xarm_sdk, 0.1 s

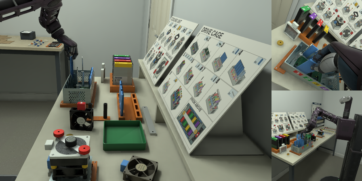R 469 102 166, 0 -1 -100, 91 -41 0, 0, tips 13 33 105, 21 45 106, 5 47 105, -9 35 48, -18 34 44. Base. Camera 244 -1042 458, 43 82 -37, 89 -44 6
arm.set_servo_cartesian([469.2, 102.3, 166.1, 180.0, 0.6, 65.5])
arm.set_gripper_position(1)
arm.move_thumb(12.5, 33.2, 105.0)
arm.move_index(20.6, 45.2, 105.6)
arm.move_middle(5.3, 46.5, 105.4)
arm.move_ring(-8.6, 34.9, 48.1)
arm.move_little(-18.0, 34.2, 43.9)
base.move(0.0, 0.0, 0.0)

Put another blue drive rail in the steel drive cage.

arm.set_servo_cartesian([469.7, 101.9, 137.0, 179.9, 0.6, 65.5])
arm.move_thumb(13.6, 42.8, 101.9)
arm.move_index(19.3, 40.4, 103.8)
arm.move_middle(4.5, 41.8, 103.3)
arm.move_ring(-8.8, 35.1, 47.8)
arm.move_little(-17.6, 34.1, 43.9)
base.move(0.0, 0.1, 0.0)
